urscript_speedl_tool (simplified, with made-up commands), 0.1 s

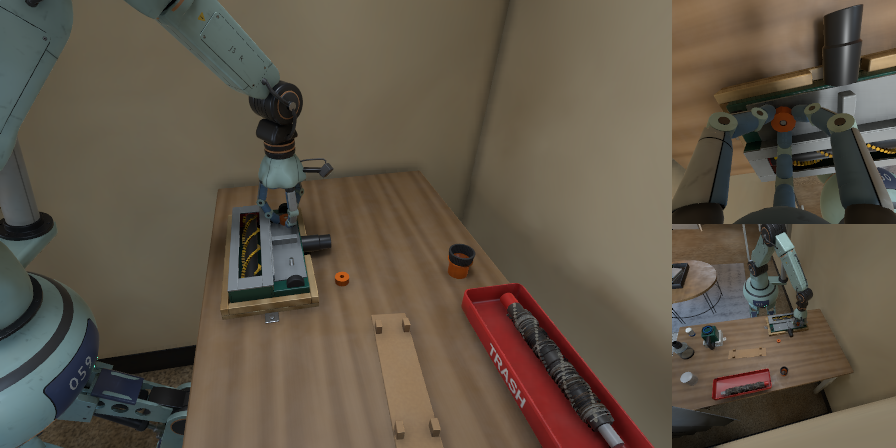R -112 463 695, -1 100 -1, -53 -1 -85, 21, tips 0 -19 146, 15 9 146, -16 10 146. Base. Camera 517, 0 57 82, 100 1 0

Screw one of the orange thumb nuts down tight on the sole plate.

speedl(in_tool([0.000, 0.000, -0.007, 0.00, 0.00, -0.13]), a=5)
rq_move(210)
set_thumb([0.000, -0.029, 0.002])
set_index([0.023, 0.012, 0.002])
set_middle([-0.023, 0.011, 0.002])
set_base([0.000, 0.000, 0.00])
